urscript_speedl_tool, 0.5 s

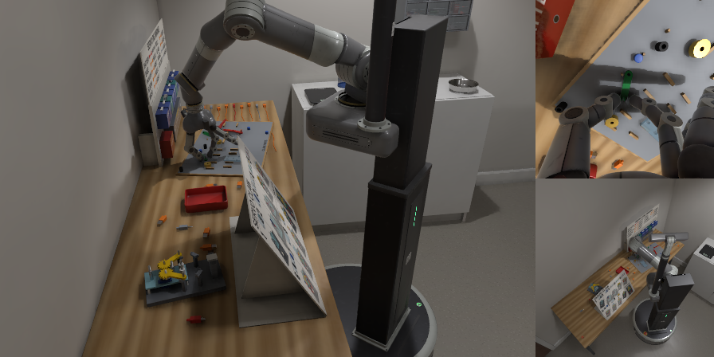R -254 718 1450, 7 100 5, 79 -9 61, 14, tips 0 -19 175, 30 124 157, 0 18 178, -30 122 159. Base. Camera 1611, -2 50 87, 100 4 0

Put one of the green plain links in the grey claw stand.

speedl(in_tool([0.000, 0.000, 0.000, 0.00, 0.00, 0.00]), a=5)
rq_move(255)
set_thumb([0.000, 0.012, 0.000])
set_index([0.000, 0.000, 0.000])
set_middle([0.000, -0.017, -0.001])
set_ring([0.000, -0.002, 0.002])
set_base([0.000, 0.000, 0.000])
